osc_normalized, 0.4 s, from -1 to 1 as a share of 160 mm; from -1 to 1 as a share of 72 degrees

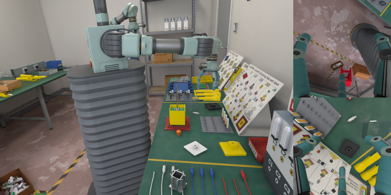R 580 -147 175, -10 -9 -99, 31 94 -12, 108, tips 0 -62 147, 54 31 147, -53 31 147. L 304 451 432, 0 0 -100, 50 -87 0, 142, tips 0 82 147, 71 -41 147, -71 -41 147. Base. Camera -86 -995 532, 27 89 -37, 94 -32 -8

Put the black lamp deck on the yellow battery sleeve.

[0.193, 0.037, -0.466, 0.051, -0.042, 0.019, -0.52, 0.000, 0.000, 0.000, 0.000, 0.000, 0.000, 0.000, 0.000, 0.000, 0.000, 0.000, 0.000, 0.000, 0.000, 0.000, -1.00, 0.000, 0.000, 0.000, 0.000, 0.000, 0.000, 0.000, 0.000, 0.000, 0.000, 0.000, 0.000]
